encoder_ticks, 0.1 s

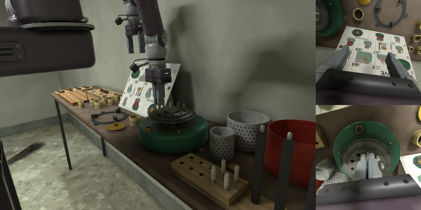R joints -22 24 64 70 0 22 22, 389 -53 155, -1 0 -100, 0 100 0, 9. L joints 7 38 -2 102 1 43 -8, 487 241 338, 0 -1 -100, 0 100 -1, 94. Torso joints 880. Base. Camera -36 -625 352, 57 77 -28, 80 -60 -6
1793,2322,2777,2847,2050,2301,2301,9,2129,2479,2022,3204,2056,2534,1961,94,880,0,0,2048

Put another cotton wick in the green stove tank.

1794,2370,2782,2818,2050,2274,2299,0,2129,2480,2022,3203,2056,2535,1961,94,880,0,0,2048
